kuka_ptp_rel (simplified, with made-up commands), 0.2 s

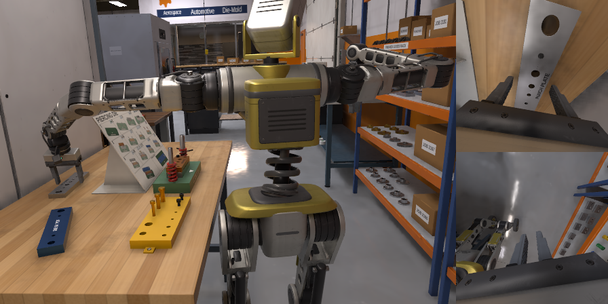R joints 123 85 -107 117 100 -103 12, 336 -385 1083, 0 0 -100, 34 -94 0, 18. L joints 103 85 -135 53 122 -55 134, 344 691 885, 25 -1 -97, 6 100 0, 74. Torso joints 450. Base. Camera -926 217 1283, 96 -9 -25, -10 -99 -4

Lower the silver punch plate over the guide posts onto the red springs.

R: PTP_REL {A1 0.15, A2 -0.08, A3 0.13, A4 -0.10, A5 0.16, A6 -0.23, A7 0.02}
L: PTP_REL {A1 -1.32, A2 -0.40, A3 0.21, A4 -0.37, A5 1.13, A6 0.64, A7 -0.52}
SET_torso({t1 -1.6})
